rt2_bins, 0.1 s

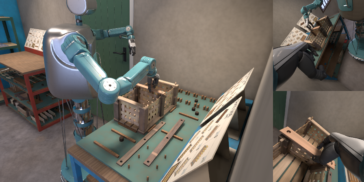R 474 -171 196, -6 6 -100, 72 69 0, 13, tips 15 28 124, 15 66 125, 6 45 62. L 401 351 280, 0 0 -100, -24 97 0, 25, tips 17 -19 107, 17 -75 107, 6 -43 74. Base. Camera 239 -1161 655, 12 90 -43, 99 -13 2

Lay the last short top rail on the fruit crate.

0 128 128 127 128 128 128 255 128 128 128 128 128 128 128 128 128 128 128 128 128 128 128 188 128 128 128 128 128 128 128 128 128 128 128 128
